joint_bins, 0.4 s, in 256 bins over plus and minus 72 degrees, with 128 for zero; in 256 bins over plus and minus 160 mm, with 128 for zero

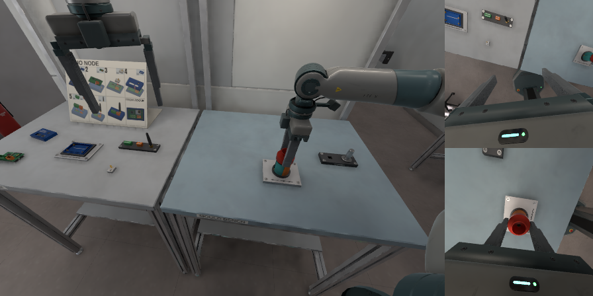R joints 106 62 -103 120 -82 87 -11, 508 -339 88, -1 0 -100, -92 38 1, 58. L joints 123 26 -94 94 -59 98 -111, 554 96 321, 0 0 -100, 0 -100 0, 128. Torso joints 666. Camera 137 -22 519, 72 -18 -67, -25 -97 0

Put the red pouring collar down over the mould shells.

127 128 128 128 127 127 128 90 128 128 128 128 128 128 128 255 128
